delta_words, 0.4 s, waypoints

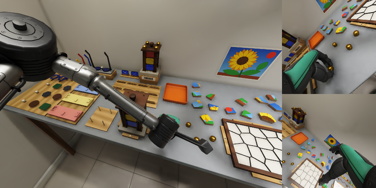R 410 44 189, 0 100 1, 16 -1 99, 96, tips 15 -12 123, 21 106 124, 4 106 125, -13 107 122, -28 104 102. L 108 448 228, 0 100 0, -45 0 -89, 15, tips 15 -31 124, 23 -60 125, 6 -61 125, -10 -40 64, -21 -39 58. Base. Head 9 33. Camera 462, -2 68 73, 100 3 0

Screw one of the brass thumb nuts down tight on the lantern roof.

R down 1 tipaway 0 L up 16 close 15t501488497i499506498m500506498r500500496l501499496 B500500500
